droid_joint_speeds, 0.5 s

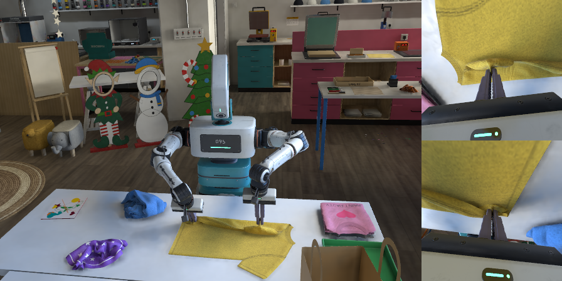R joints 93 5 -104 42 124 -111 39, 465 -85 786, -57 1 -82, 0 -100 0, 4. L joints 110 26 -117 65 121 -95 33, 517 213 826, -25 1 -97, -1 -100 -1, 5. Torso joints 195. Base. Camera 1930 280 1725, -92 -17 -35, -17 99 -4

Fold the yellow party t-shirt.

[0.00, 0.00, 0.00, 0.00, 0.00, 0.00, 0.00, 1.00, 0.27, 0.32, 0.06, 0.69, -0.05, 0.09, 0.36, 0.95, 0.000, 0.000, 0.000, 0.000]
